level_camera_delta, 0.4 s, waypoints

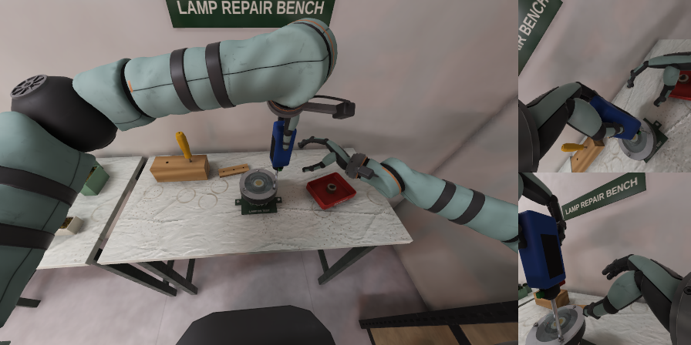R 128 337 364, -89 44 10, -7 -36 93, 63, tips 13 2 105, 18 77 105, 3 77 105. L 57 246 327, -4 100 0, -7 0 -100, 35, tips 18 -13 105, 15 -61 106, 5 -59 106. Base. Head -4 40. Camera 536, 1 74 67, 100 -1 0

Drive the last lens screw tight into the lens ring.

R499501501500500500501t500500500i500501500m500500500 L498497502500474500486t485463486i501527490m501508497 B500500500 E500500
